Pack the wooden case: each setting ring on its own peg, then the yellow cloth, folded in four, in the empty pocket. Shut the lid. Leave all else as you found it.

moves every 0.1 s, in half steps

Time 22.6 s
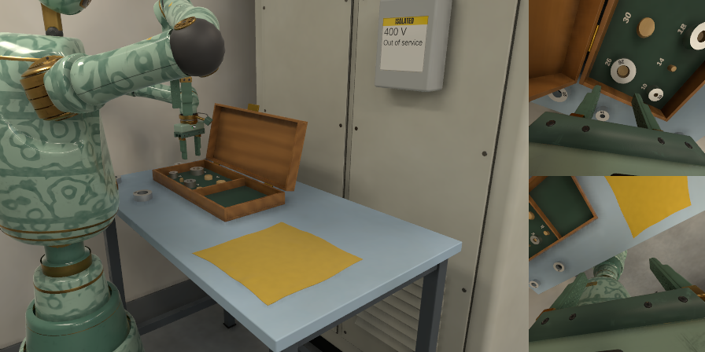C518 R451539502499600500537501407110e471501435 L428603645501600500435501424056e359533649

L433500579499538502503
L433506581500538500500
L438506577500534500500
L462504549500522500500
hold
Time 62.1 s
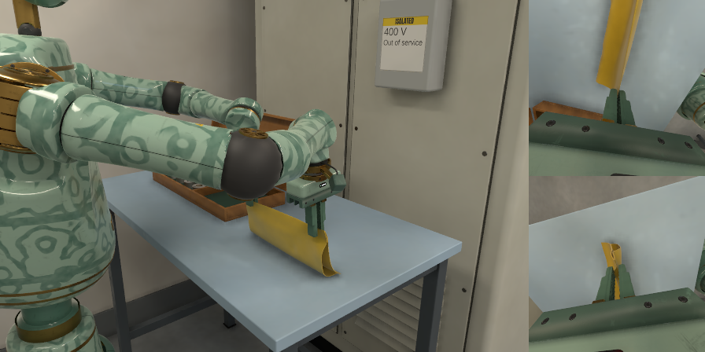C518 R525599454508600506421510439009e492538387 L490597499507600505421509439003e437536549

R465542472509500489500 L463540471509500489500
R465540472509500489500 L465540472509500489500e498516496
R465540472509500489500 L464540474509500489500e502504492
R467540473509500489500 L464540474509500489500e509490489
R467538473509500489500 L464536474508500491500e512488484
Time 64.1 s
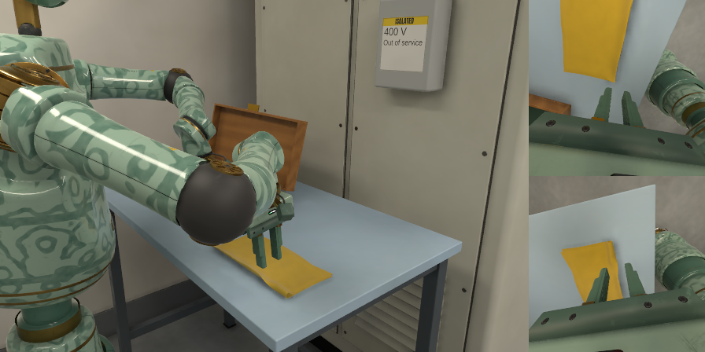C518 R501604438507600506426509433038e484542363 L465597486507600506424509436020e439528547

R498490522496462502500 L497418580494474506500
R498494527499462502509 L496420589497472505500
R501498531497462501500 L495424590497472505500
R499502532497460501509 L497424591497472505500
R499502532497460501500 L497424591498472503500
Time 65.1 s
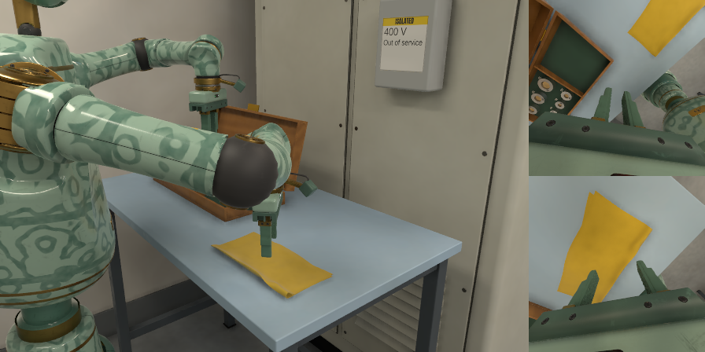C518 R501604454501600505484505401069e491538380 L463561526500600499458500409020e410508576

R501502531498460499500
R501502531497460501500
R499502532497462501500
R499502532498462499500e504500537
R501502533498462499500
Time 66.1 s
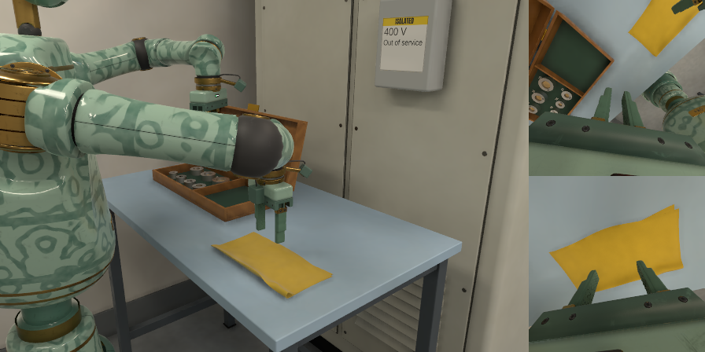C518 R502606471500600500556500417069e494535401 L464561527500600500459500409020e410508576

R500500519498478499500
hold
hold
hold
hold
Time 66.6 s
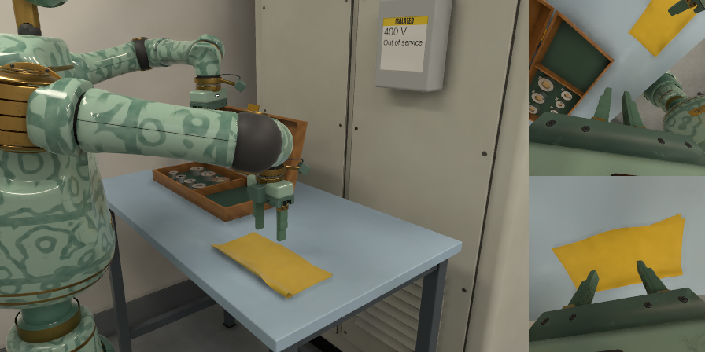C518 R502606473500600500561500421069e493534404 L464561527500600500459500409020e410508576

R503544495500498500500
R507582488
R504576489
R503542495503500499500
R498524499
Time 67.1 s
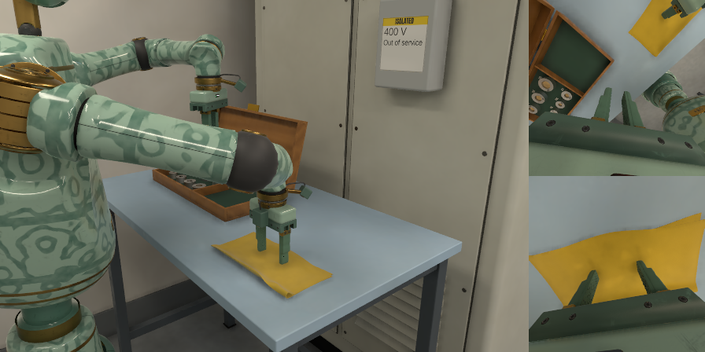C518 R503620471500600500562500422069e492542404 L464561527500600500459500409020e410508576

R498520499
hold
R501506498
hold
hold
R500506500500500500490
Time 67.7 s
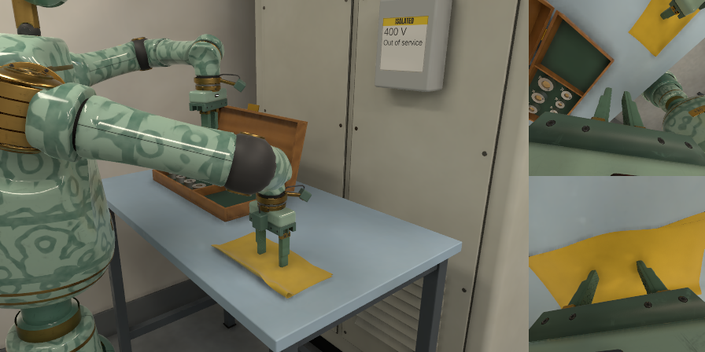C518 R503621471500600500562500422067e491543404 L463561527500600500459500409020e410508576

R502504501500500500490
R502504501500500500490
R502504501500500500490
R502504501500500500490
R502504501502500501490
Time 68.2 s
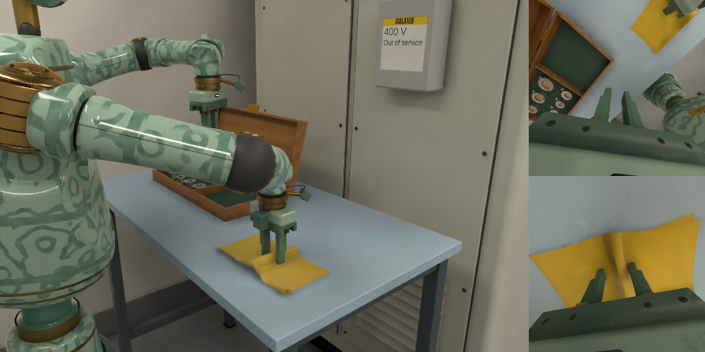C518 R503621472501600500562500422039e491543405 L464561527500600500459500409020e410508576

R502504501502500501490
R501504498500500500490
R500504500500500500490
R500504500500500500490
R500504500500500500490
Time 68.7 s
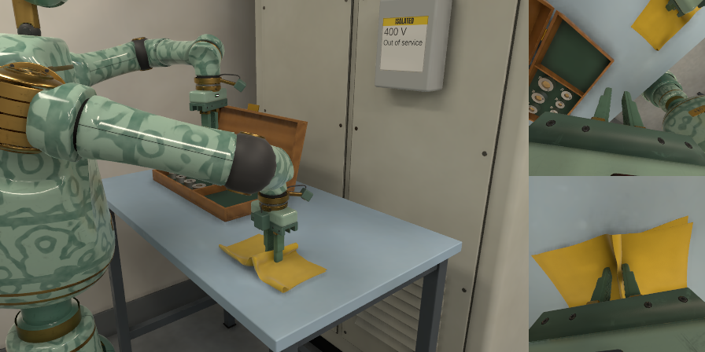C518 R504621472501600500562500422014e491543405 L464561527500600500459500409020e410508576

R500504500500500500490
R498504499500500500493
R497504501499500502494
hold
hold
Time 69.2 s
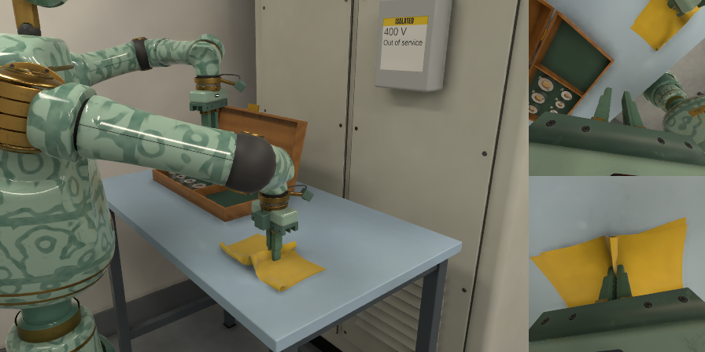C518 R504621472500600500562500422004e491543405 L464561527500600500459500409020e410508576

R497468498e503490490
R497432498
R499408497
R498406496
R497408498
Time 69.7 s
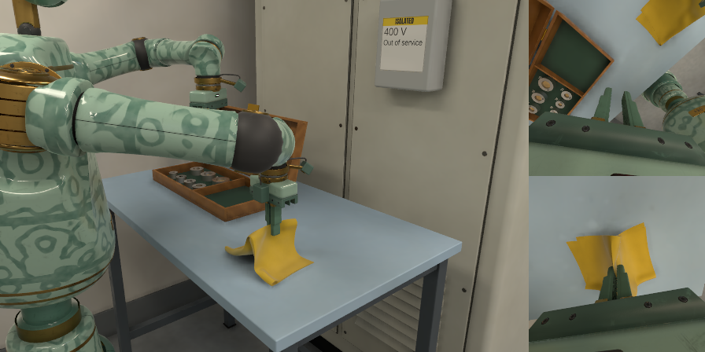C518 R504603472500600500562500421004e494534402 L464561527500600500459500409020e410508576

R497410498
R497408498
R499408495
R504414481498502499500
R509426466498506499500e501462468
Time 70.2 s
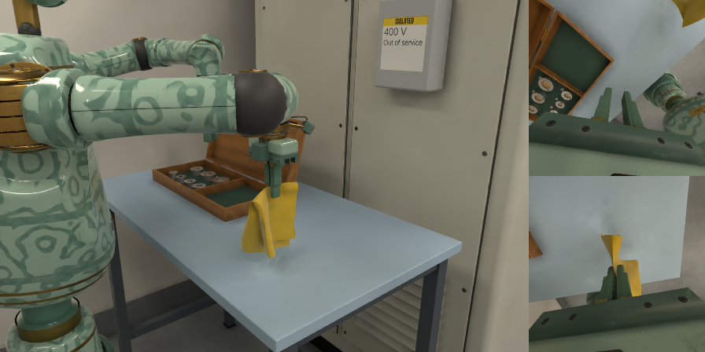C518 R504580469501600500561500421004e495520399 L464561527500600500459500409020e410508576

R518452443500516500500
R524478424499522502500
R528494414499524502500
R528500414500524500500
R529504415500524500500
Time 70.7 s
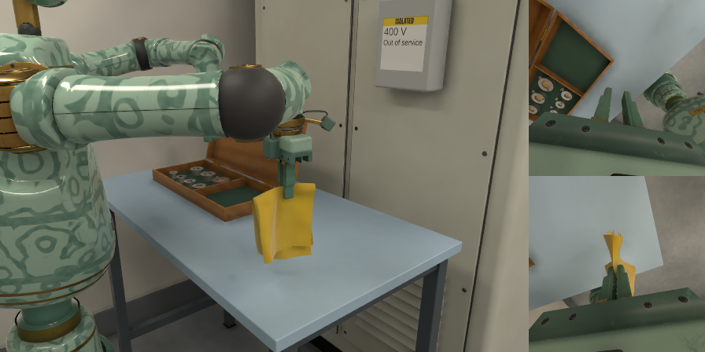C518 R510575451500600501546500411004e493517381 L464561527500600500459500409020e410508576

R528504417499524502500
R529502415499524502500
R529502415500524500500
R528502414500524500500
R528502414498524499500
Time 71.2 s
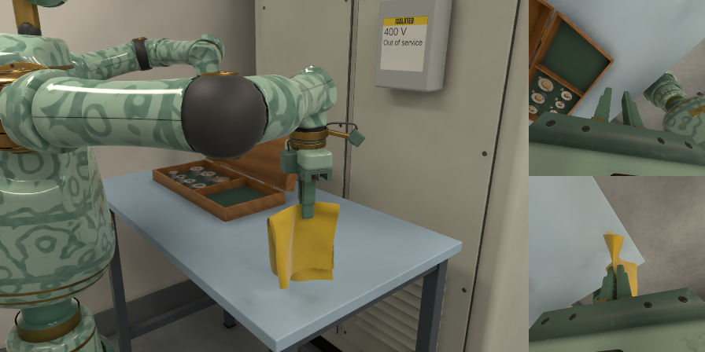C518 R518576427500600501524501403004e487517363 L464561527500600500459500409020e410508576

R528502417498522499500
R528502417500522500500
R529502415500524500500
R529502415500524500500
R529502415500522500500
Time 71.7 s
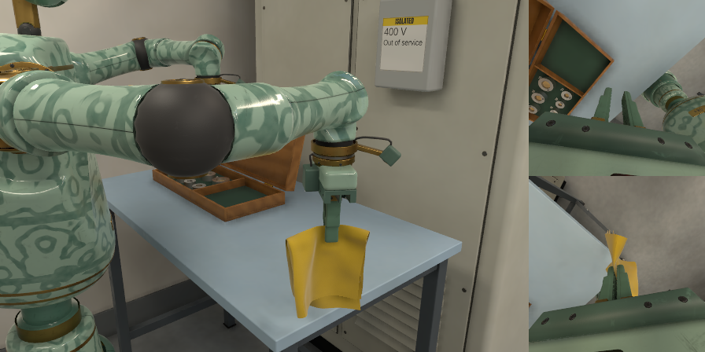C518 R526577404500600501503501400004e480518350 L464561527500600500459500409020e410508576

R529502415500522500500
R529502415498524499500
R527502423498522499500
R517500452500514500500
R506498482
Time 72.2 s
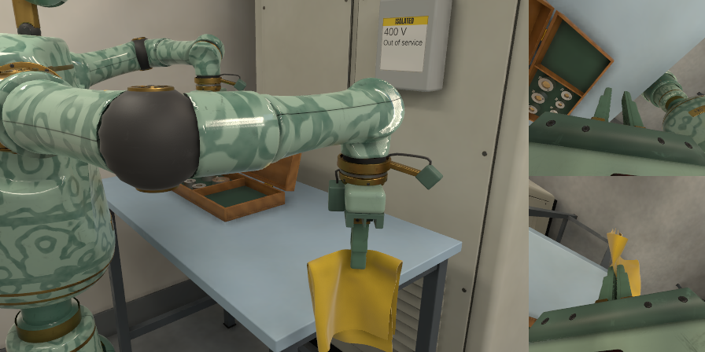C518 R532578386500600501486501401004e474519343 L464561527500600500459500409020e410508576

hold
R499498502498500499500
hold
R498500499
B500501503
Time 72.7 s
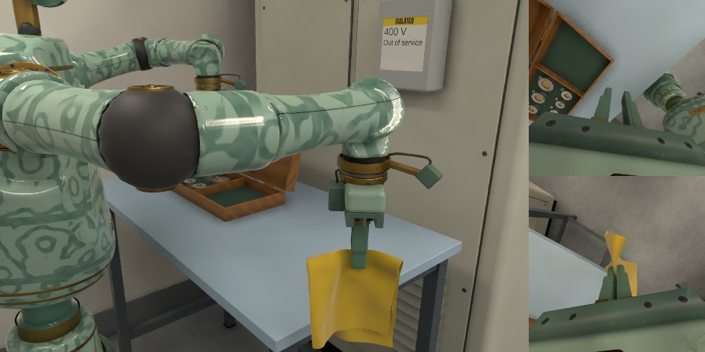C518 R532578386500600500486500401004e474519343 L464561527500600500459500409020e410508576

B499504510
R499498502 B499508521
B498513533
B497518544
B497521554
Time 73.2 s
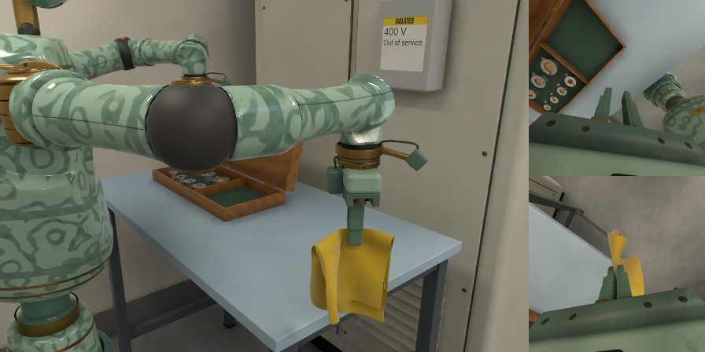C518 R534578409500600500497500400004e480519357 L451561541500600500469500405020e396508582

B496524563
B495527570
B495530575
B495532579
B494532581
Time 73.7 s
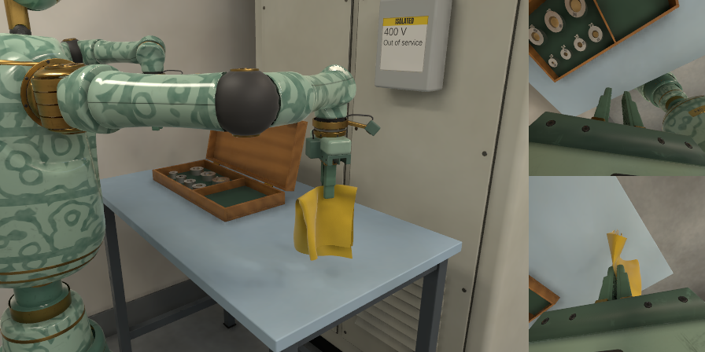C518 R530578464500600500524500403004e492519397 L415561569500600500495500400020e352508593

B494532581
B494532580
B495530576
B495528571
B496526564
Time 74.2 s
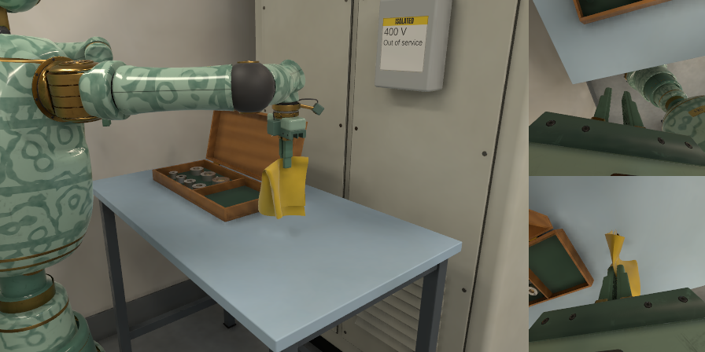C518 R511578516500600500550500413004e492519443 L371561586500600500523500403020e303508593

B496522555
B497518546
B498514536
B499510524
B499505512
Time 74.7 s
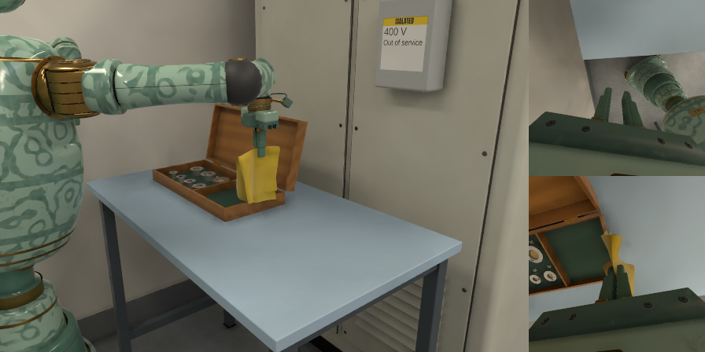C518 R496578539500600500560500420004e487519467 L349561590500600500535500406020e277508586

L501498498
hold
hold
hold
hold
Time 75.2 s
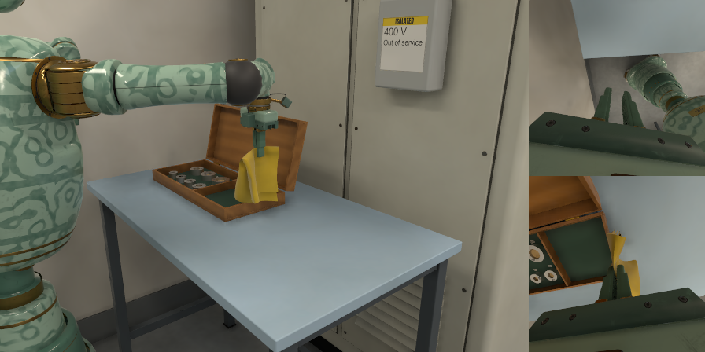C518 R496578540500600500561500421004e486519468 L348561590500600500536500407020e276508586

hold
hold
hold
hold
hold
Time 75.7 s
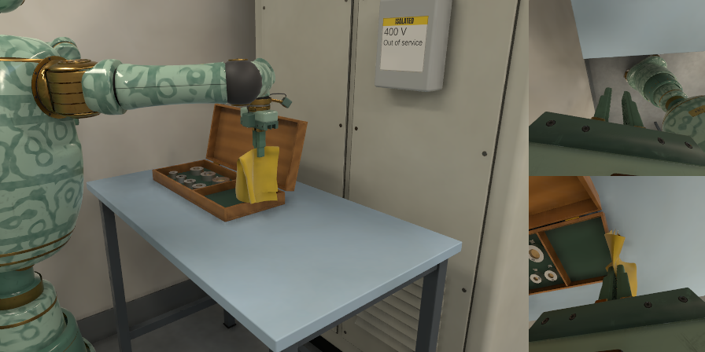C518 R496578540500600500561500421004e486519468 L348561590500600500536500407020e276508586

hold
hold
hold
hold
hold
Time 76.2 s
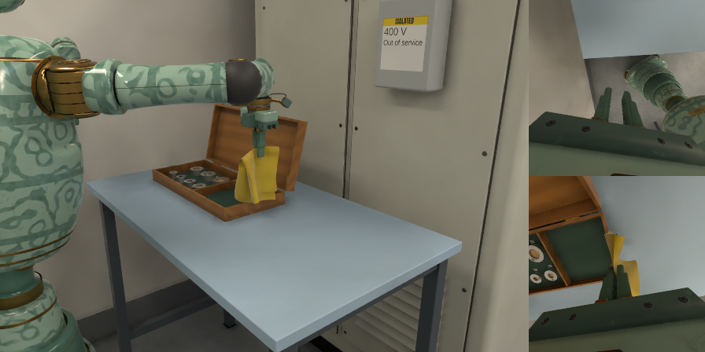C518 R496578540500600500561500421004e486519468 L348561590500600500536500407020e276508586

hold
hold
hold
hold
hold
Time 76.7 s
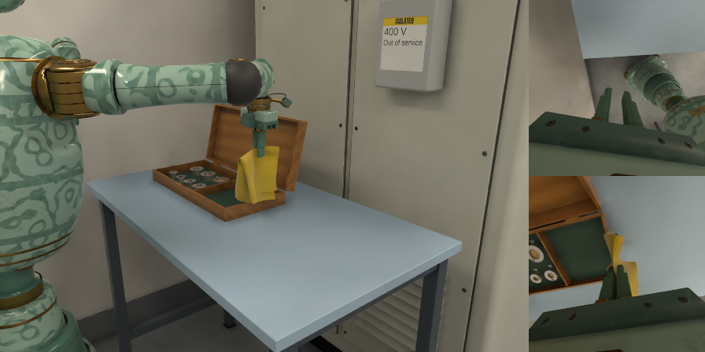C518 R496578540500600500561500421004e486519468 L348561590500600500536500407020e276508586

hold
hold
hold
hold
hold
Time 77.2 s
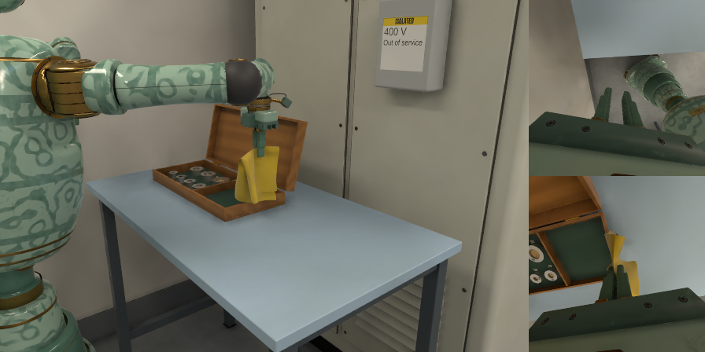C518 R496578540500600500561500421004e486519468 L348561590500600500536500407020e276508586

hold
hold
hold
R498524511
R496550523
